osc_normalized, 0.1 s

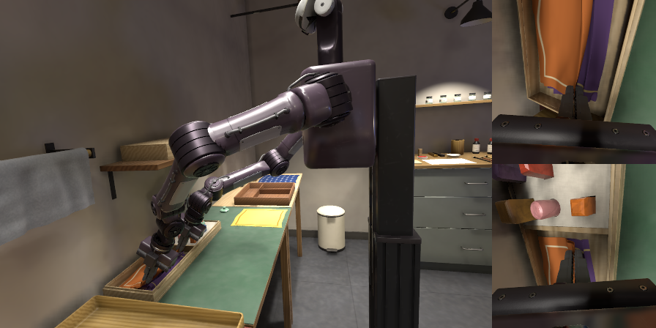R 618 -4 49, 50 0 -87, -87 0 -50, 3. L 620 203 49, 49 0 -87, -87 0 -49, 2. Base. Camera 80 884 519, 27 -95 -17, -96 -26 -7

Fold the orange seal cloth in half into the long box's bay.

[-0.025, -0.001, -0.020, 0.002, 0.045, 0.000, 0.94, -0.026, -0.003, -0.021, -0.005, 0.042, 0.000, 0.94, 0.000, 0.000, 0.000]
